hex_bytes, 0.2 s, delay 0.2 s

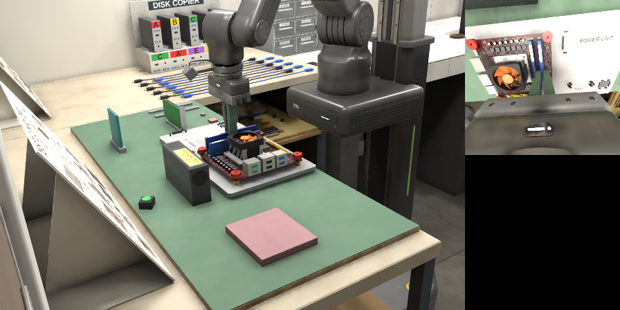R -26 392 1029, 0 100 0, -49 0 87, 4. Base. Camera 483, -2 41 91, 100 6 0

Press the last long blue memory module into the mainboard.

7F5803835800800800FF8800800800
